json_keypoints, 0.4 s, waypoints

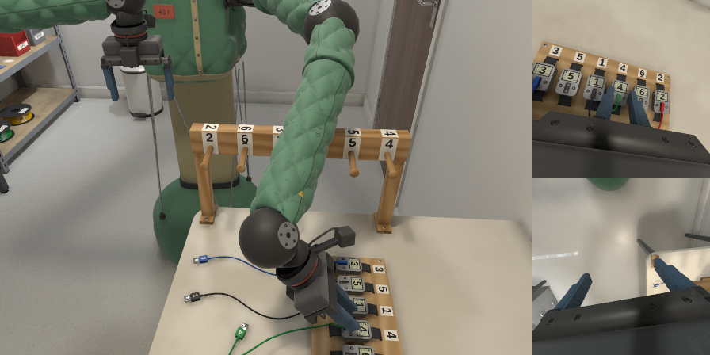R 641 -19 1037, 0 0 -100, 0 100 0, 110. L 1079 372 839, 12 63 -77, 99 -12 5, 25. Camera 1476 223 1419, -80 3 -60, 4 100 -1
{"right": {"points": [641.7, -19.1, 1157.2, 641.5, -84.3, 1037.3, 641.4, 45.7, 1037.1]}, "left": {"points": [1065.4, 295.7, 931.0, 1101.8, 368.9, 840.3, 1057.1, 374.3, 837.9]}}

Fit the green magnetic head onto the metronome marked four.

{"right": {"points": [641.4, -19.4, 1157.4, 641.2, -84.4, 1037.4, 641.1, 45.6, 1037.4]}, "left": {"points": [1061.1, 256.2, 991.8, 1108.3, 328.1, 901.7, 1041.9, 336.2, 898.2]}}
